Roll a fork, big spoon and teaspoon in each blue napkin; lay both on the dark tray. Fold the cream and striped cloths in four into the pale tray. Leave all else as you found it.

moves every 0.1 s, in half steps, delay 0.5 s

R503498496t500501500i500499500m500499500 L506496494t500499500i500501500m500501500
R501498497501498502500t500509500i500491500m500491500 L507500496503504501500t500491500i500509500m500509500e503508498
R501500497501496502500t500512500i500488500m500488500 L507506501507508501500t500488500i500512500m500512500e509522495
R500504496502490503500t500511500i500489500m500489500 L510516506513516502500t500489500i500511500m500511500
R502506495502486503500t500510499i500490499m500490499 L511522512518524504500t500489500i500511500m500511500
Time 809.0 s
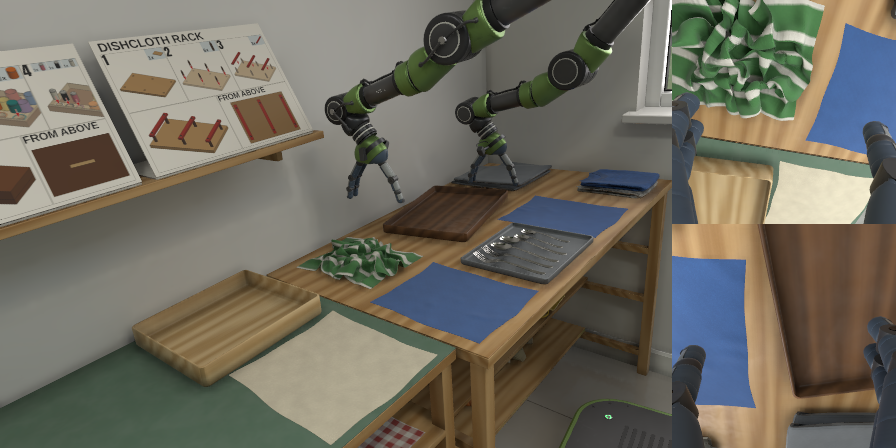C521 R609630661500600500421500562126t500425646i512574647m488574647e651544613 L509604573500600500579500439126t500575645i512426647m488426647e558511535

R502508492501482506500t500511500i500489500m500489500 L515530515523530503500t500489500i500511500m500511500
R502510492502480508500t500511500i500489500m500489500 L516534516525534504500t500489500i500511500m500511500
R503510489502478508500t500512500i500488500m500488500 L517536518525536504500t500489500i500511500m500511500
R501510490504478507500t500511500i500489500m500489500 L519536517526538506500t500489500i500511500m500511500
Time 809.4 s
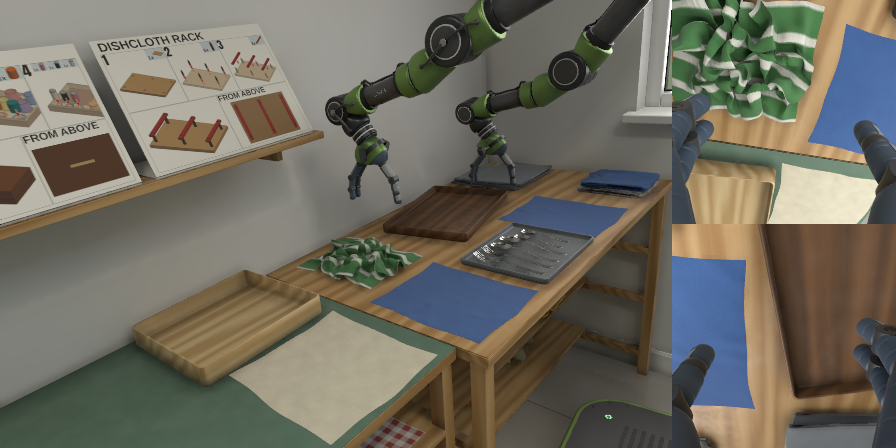C521 R609631661499600500420499561111t500435646i512563647m488563647e652544612 L509604574500600502577501437112t500565646i512436647m488436647e558513535

R501510490504478507500t500511500i500489500m500489500 L519534517526540506500t500489500i500511500m500511500
R501510490503476505500t500505500i500496500m500496500 L520534516524542507500t500489500i500511500m500511500
R501508490501476506500t500517497i500487498m500487498 L519532514522542506500t500489500i500512500m500512500
R503508489503476505500t500504499i500497499m500497499 L519532514522542506500t500488500i500512500m500512500
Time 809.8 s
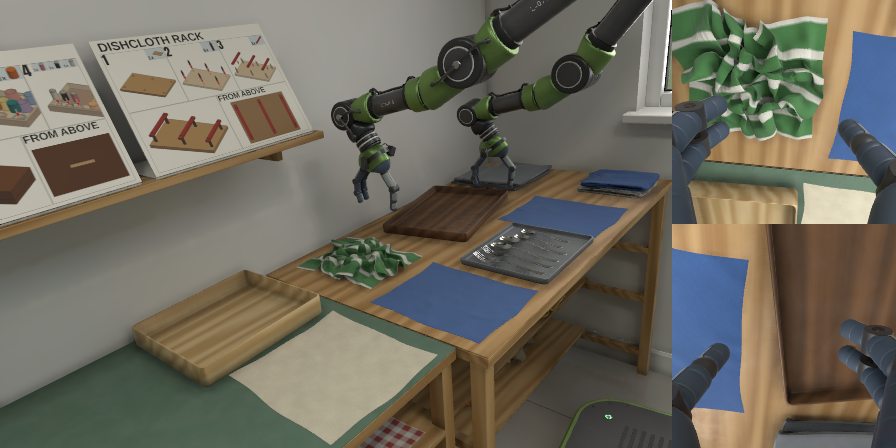C521 R609632660496600501415496552086t500448646i512551647m488551647e653546610 L511610577499599514566511426087t500553646i512449647m488449647e564524531

R506506490503478505500t500516497i500486498m500486498 L520530512522542506500t500494499i500504499m500504499
R506506490503478505500t500495501i500503501m500503501 L522528511520542507500t500482495i500514497m500514497
R506506490503476505500 L524526507518542508500t500494499i500504499m500504499
R505506488502476503500 L525524504517544509500t500486496i500512498m500512498
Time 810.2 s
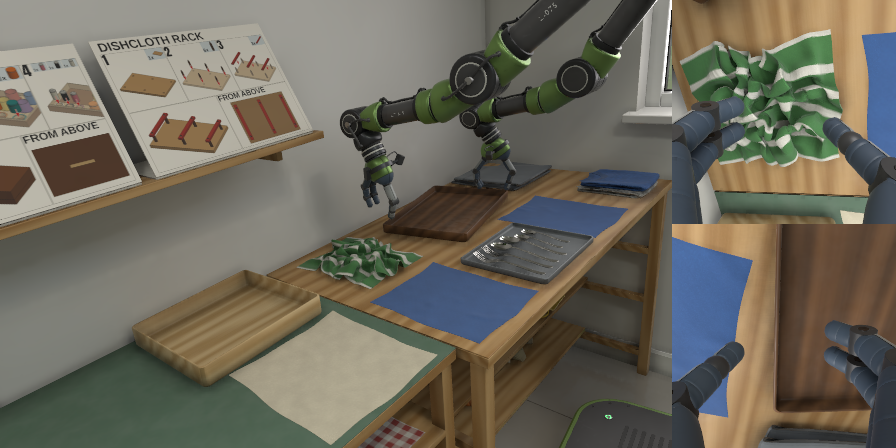C521 R609634659492600502409492541065t500459646i512540647m488540647e655549607 L514615581501596527548524415061t500539646i512462647m488462647e569532528

R507506487502476503500 L527524499517544509500t500506502i500497501m500497501
R507504487502476503500 L528524496517544509500t500507502
R508504489502476503500t500499500 L528522493515544510500
R509504488502476503500 L530520492512544509500i500497501m500497501
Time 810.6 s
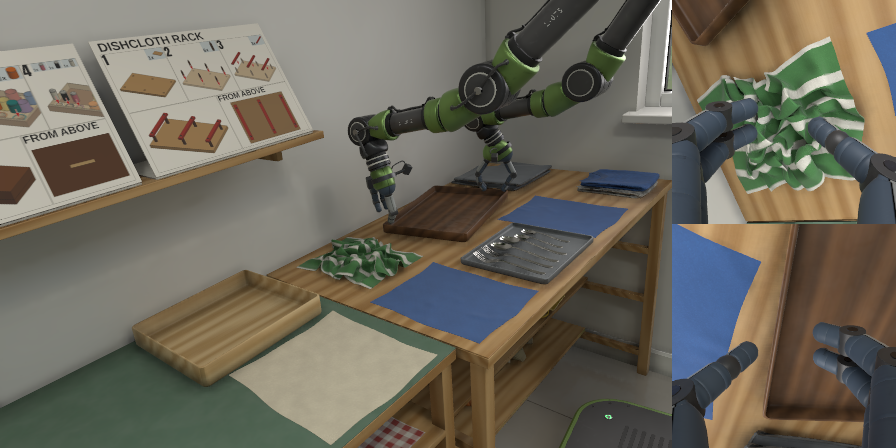C521 R609636658489599502405489529048t500468644i512533646m488533646e657552604 L517621583505593537526535410033t500524644i512474645m488474645e573537525

R509504488504478503500 L531520490510544510500
R511504487503478501500 L533520489509544511500
R509502488503476501500 L532518487509544511500
R509500488503476501500 L531516482509546511500
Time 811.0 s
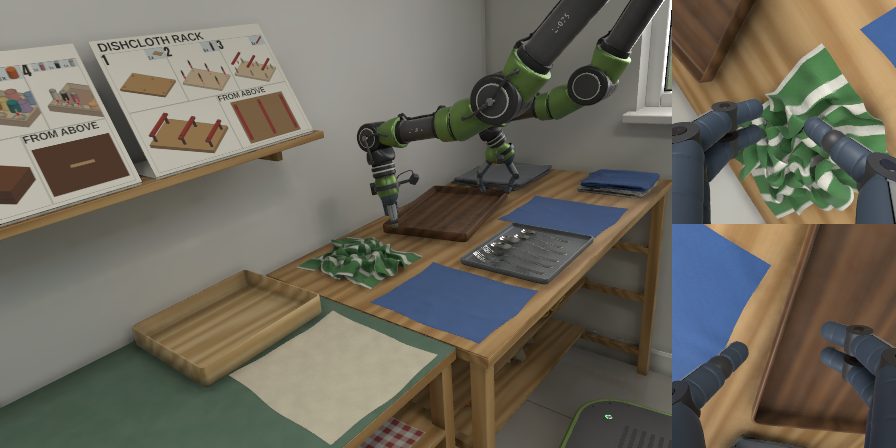C521 R610637656487599501402487516058t500462645i512537647m488537647e660554601 L521625584511589544502544410036t500527645i512474646m488474646e578543522

R511500487503476501500 L529516479509546511500
R513500486502476499500 L529516477507546512500
R514500488502476499500 L529516474505544513500
R514500488502476499500 L529514474503544514500
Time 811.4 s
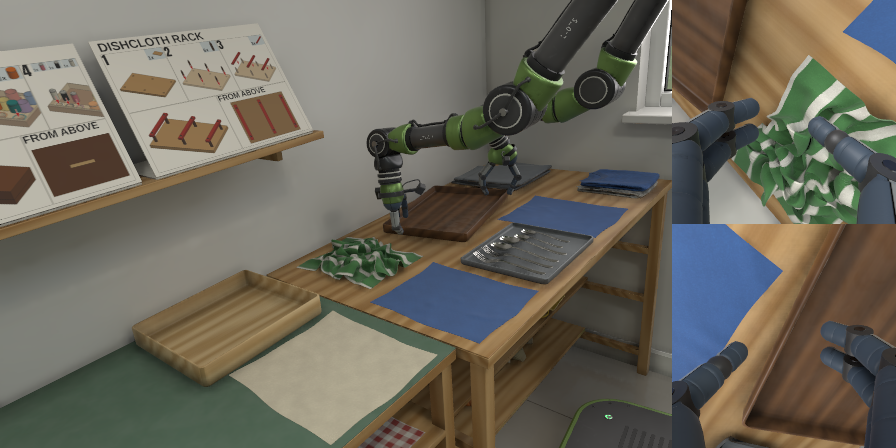C521 R611638654486599500401486503059t500461645i512537647m488537647e662556598 L526628583517588545478548415040t500529645i512472647m488472647e583548518

R512500489502476499500 L529512474503544514500
R514500488502476499500 L528510473502544515500
R514498488503476498500 L529510470500544516500
R516498487503478498500 L528510468500544516500
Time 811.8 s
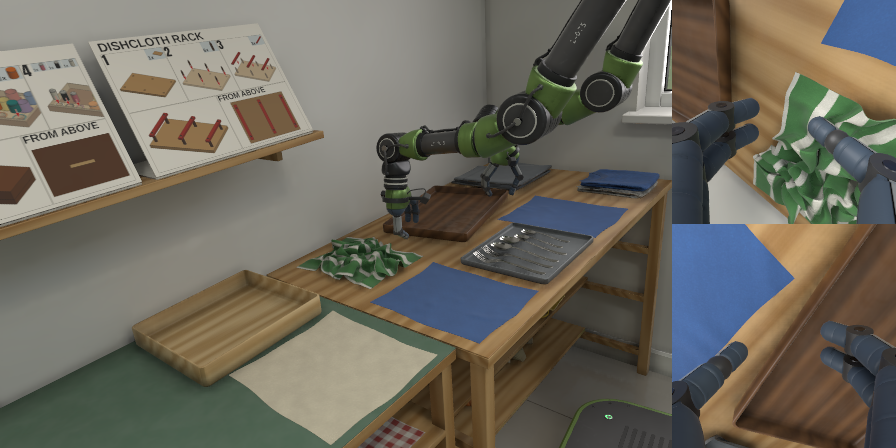C521 R613638652486599499402486489059t500461645i512537647m488537647e665558595 L530631580523587544454549426040t500529645i512472647m488472647e589552514

R517498486503478496500 L525510468498544517500
R516496489503478496500 L522508465498544517500
R516496489503476496500 L521506463496544518500
R517496490503476496500 L520504461496544518500
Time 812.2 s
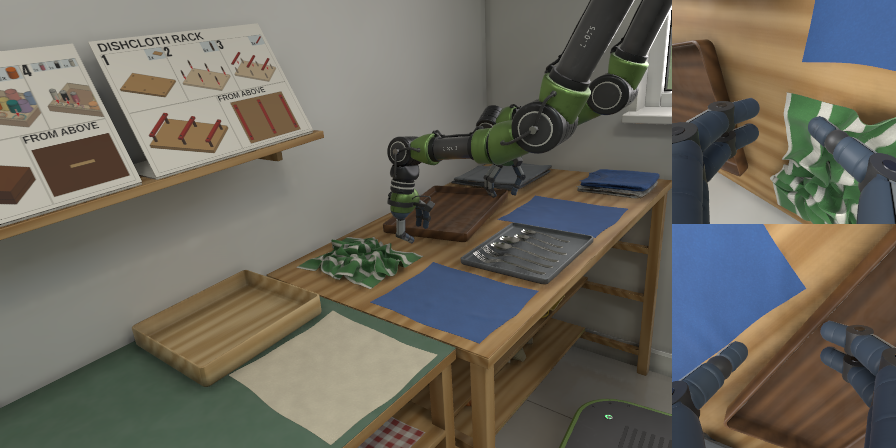C521 R615638651486599499404486476059t500461645i512537647m488537647e668559592 L535633576526588539434546441040t500529645i512472647m488472647e595556509

R516496489503476496500 L520500461495544519500
R519496489503478496500 L517500461495542519500
R519494489502478495500 L517498461493542520500
R521494488502478495500 L516498459493542520500
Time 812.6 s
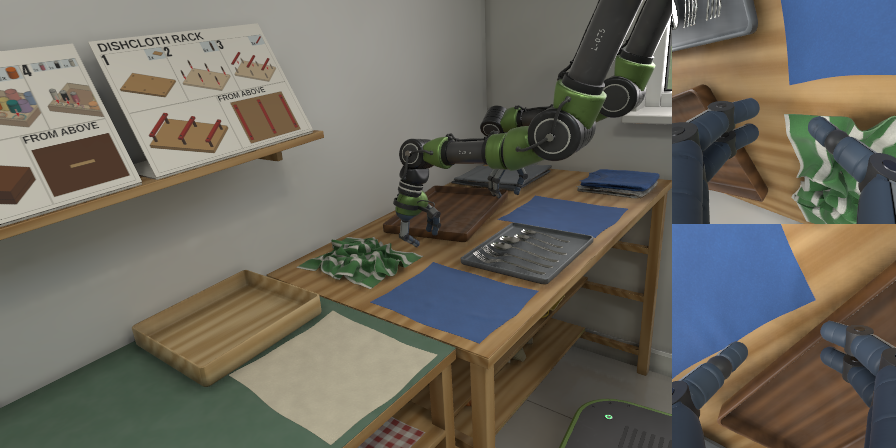C521 R617638649488599498407489464059t500461645i512537647m488537647e671561589 L539635570527591531417538459040t500529645i512472647m488472647e601560504

R521492488502476495500 L514496460491542521500
R519492489503476494500 L512496459491542521500
R520492491503478494500 L510494460489540522500
R522492490503478494500 L507492459488540523500
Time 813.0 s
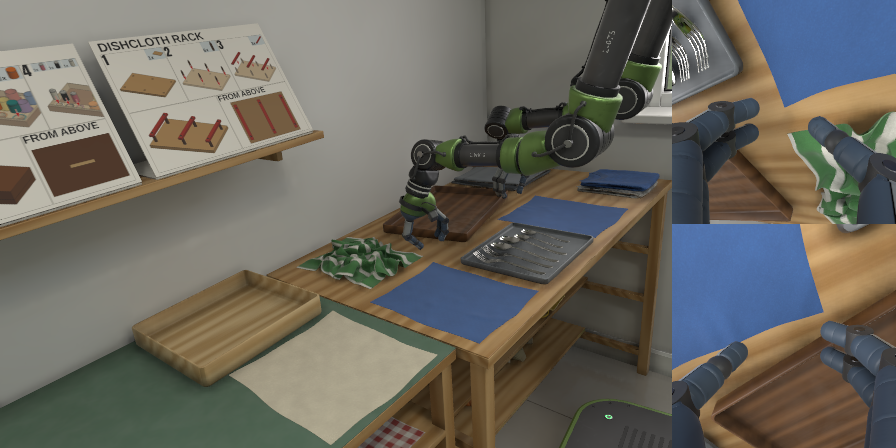C521 R620637648491600498413491452059t500461645i512537647m488537647e674562585 L541635564523595522406528479040t500529645i512472647m488472647e607562498

R520492491503478494500 L505488460488538523500
R522492490503480494500 L505486460489536522500
R518492492502482495500 L504484466490530519500
R515492494502486495500 L503486473493524516500
